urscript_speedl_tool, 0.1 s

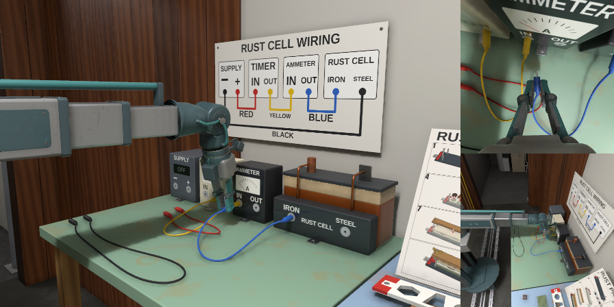R -12 278 902, 15 96 24, 85 0 -52, 11. Camera 1141, 0 16 99, 100 0 0

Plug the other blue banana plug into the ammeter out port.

speedl(in_tool([0.068, 0.063, 0.041, -0.12, -0.05, 0.54]), a=5)
rq_move(254)
